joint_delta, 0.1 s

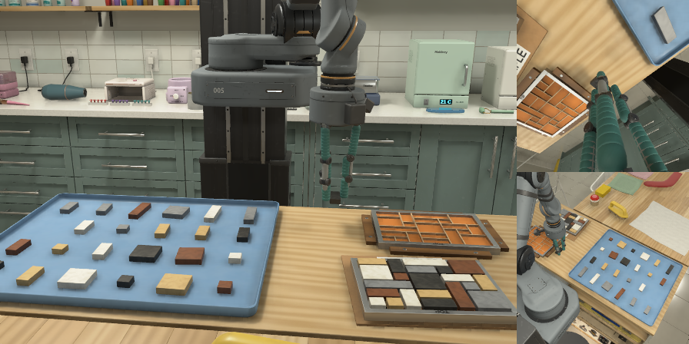R joints -76 58 37 129 -7 16 16, 376 240 74, 1 -1 -100, 2 -100 1, 31. Torso joints 861. Base. Camera 1324 216 406, -95 -12 -30, -12 99 0

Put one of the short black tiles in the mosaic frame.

R468441518446510540561469 B500500500
